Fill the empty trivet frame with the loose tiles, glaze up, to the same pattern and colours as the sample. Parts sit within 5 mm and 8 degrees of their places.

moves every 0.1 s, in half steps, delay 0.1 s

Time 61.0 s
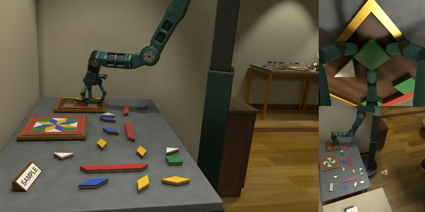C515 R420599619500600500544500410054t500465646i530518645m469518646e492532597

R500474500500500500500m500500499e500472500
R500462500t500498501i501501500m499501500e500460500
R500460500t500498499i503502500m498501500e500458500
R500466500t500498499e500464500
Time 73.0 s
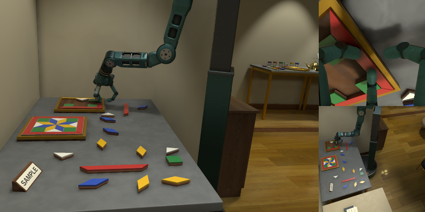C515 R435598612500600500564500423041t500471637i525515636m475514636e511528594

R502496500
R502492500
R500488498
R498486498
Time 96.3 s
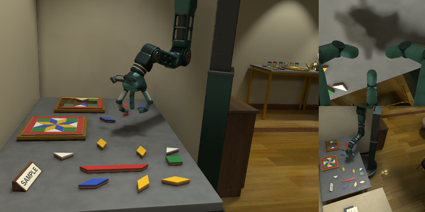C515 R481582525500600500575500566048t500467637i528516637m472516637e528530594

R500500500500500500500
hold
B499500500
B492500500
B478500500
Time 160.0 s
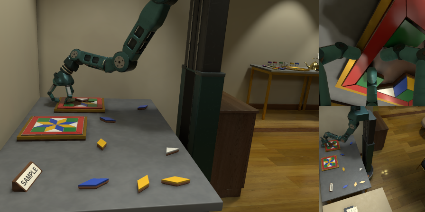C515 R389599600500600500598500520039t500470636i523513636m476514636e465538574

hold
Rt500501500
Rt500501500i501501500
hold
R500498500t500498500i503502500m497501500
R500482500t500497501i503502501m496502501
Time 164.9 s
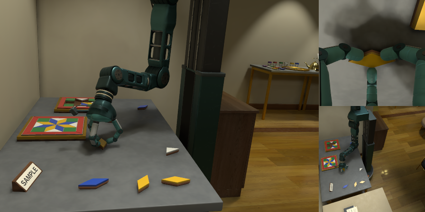C515 R457600485500600500527500596032t500477635i521512636m477513637e502550554

R488470505m508495495
R474472511501502498500
R451478523501506498500t500501499
R429486533500508500500i496498497
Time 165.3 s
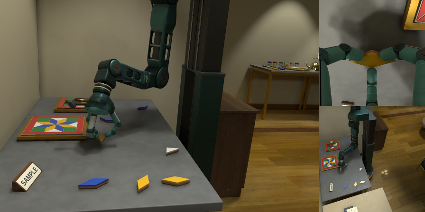C515 R453594487501600500528500596032t500477635i521512636m477513637e500550552

R416494549502508501500
R413498563502510501500
R421500580500512500500i495498498m509495494
R436500593500512500500t500501500i495499498
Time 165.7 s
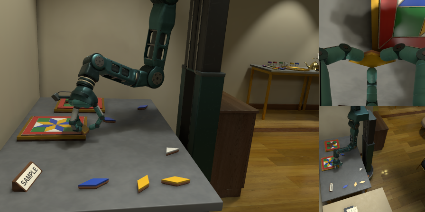C515 R435592499501600500535500594032t500477635i521512635m477513637e494549551

R448500601501512503500i495498498
R455498605501512503500t500502499i494498497m510494494
R464500608502510501500t500503498i493497496m510494493
R472500611502510501500t500504498i492497496m511493493
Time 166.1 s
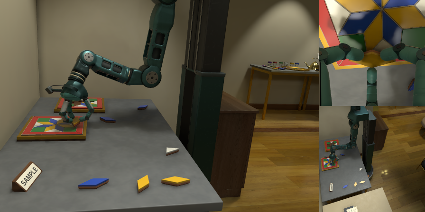C515 R423592522500600499543501590033t500476636i521512636m477513637e493549554

R482500612502512501500i492497496
R490500614503512499500i492497496m510494493
R498500615503512499500i492497496
R502500614502512501500i492497496
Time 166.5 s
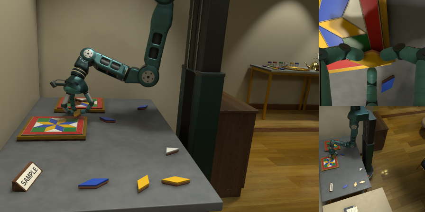C515 R420592547500600500551500586033t500476636i521512636m477513637e493549557

R491500610502510501500i492497496m511493493
R473500607503508499500i492497496m511493493
R459502607501508498500i492497496m511493493
R453504605502508501500i492497496m511493493
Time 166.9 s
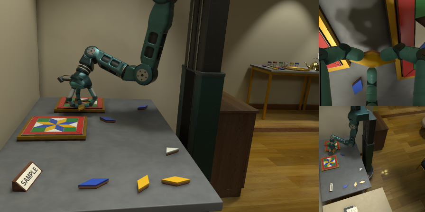C515 R416592571500600500557500582033t500476636i521512636m477513637e485547564

R456504593502506501500i492498496m511493493
R465504579502504501500i492498496m511493493
R477504556502504501500i492498496m511493493
R486504533t500503499i492498496
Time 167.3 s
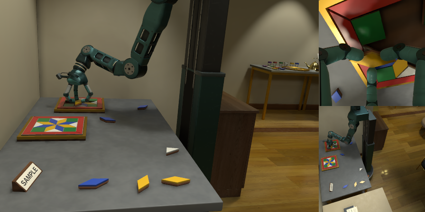C515 R408594591500600500561500580033t500476636i521512636m477513637e475543573

R493502515t500502499i494498497m509494493
Rt500501500i495499498m508495495
Ri495499498
Ri495499498m509494494
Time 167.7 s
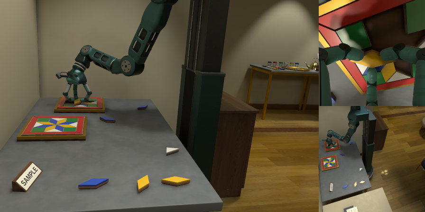C515 R406594594500600500561500579033t500476636i521512636m477513637e474542574

Ri495499498m509494494
R499502497i495499497
R499506497i495499497
R500508500i495499497
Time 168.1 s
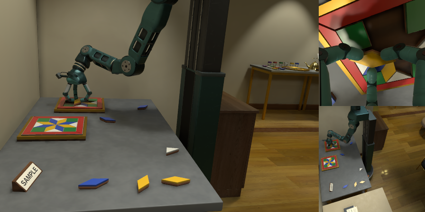C515 R406594593500600500561500579033t500476637i521512636m478513636e474542574

R500510500500502500500i495499498
R500512500i495499498
R501512498500504500500i495499498
R501510498i495499498
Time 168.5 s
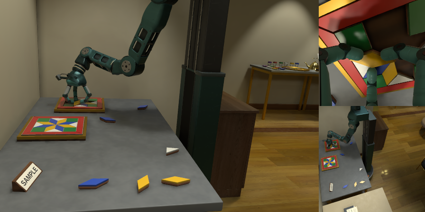C515 R406597593500600500562500578033t500476637i521512636m478513636e474543573

R501506498i495499498
R500502500i495499497
Ri495499497
Ri495499498
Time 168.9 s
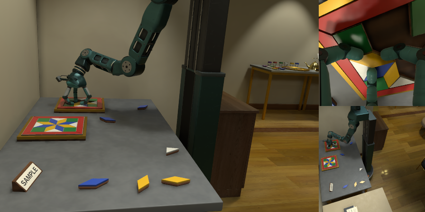C515 R406598593500600500563500578033t500476637i521512636m478513636e474543573

Ri495499498
Ri496500498m507496496
Rt500501500i499500500m502498499
Rt500499500i501500500m499500500
R500500500t500498500i501501500m499501500
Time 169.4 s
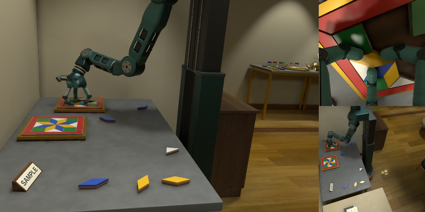C515 R406598593500600500563500578033t500476637i522512636m478513636e474543573

Rt500497500i502501500m498501500
Rt500495500i504502500m496502500
hold
Rm498501500
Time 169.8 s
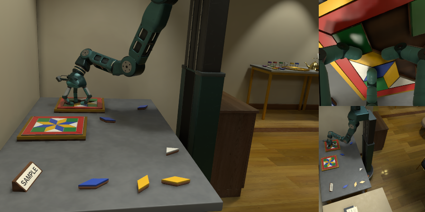C515 R406598593500600500563500578040t500471637i524514636m475514636e474543573

R500498500498500499500
R500484500t500497500i503502500m498501500
R501472498
R506476487
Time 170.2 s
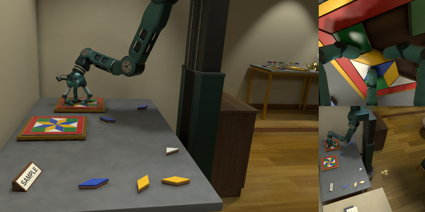C515 R406595593500600500563500578047t500468637i527516636m473516636e474543573

R513486473500498500500
R524492449500496500500
R536496425500494500500
R545498407500490500500
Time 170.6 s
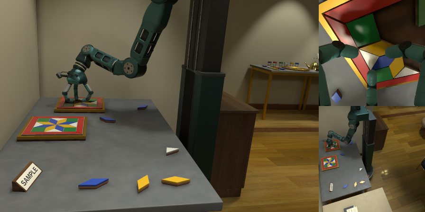C515 R410593585500600500561500579048t500467637i528516636m472516636e480546567

R549500396500488500500
R542500392500486500500
R532500391498484499500
R515500385498480499500
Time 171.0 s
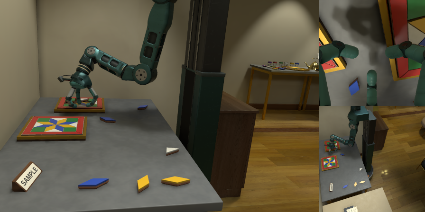C515 R420592562500600501553500585048t500467637i528516636m472516636e492549559

R503500382498480499500
R503500382498480499500
R512500380498478499500
R524500382498478499500
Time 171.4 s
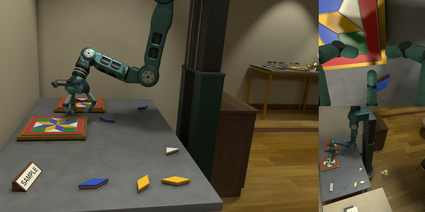C515 R422592536500600500539499592048t500467637i528516636m472516636e493549555

R532500384498480499500
R541500387498480499500
R550500392498480499500
R559500397497480501500
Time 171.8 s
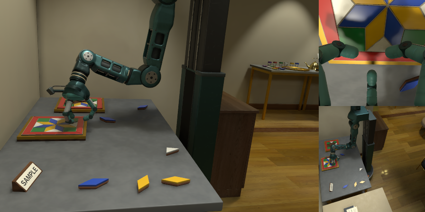C515 R430592510500600501524499597048t500467637i528516636m472516636e494549551

R566500401497480501500
R575500408498480499500
R581500414498480499500
R588500418498478499500
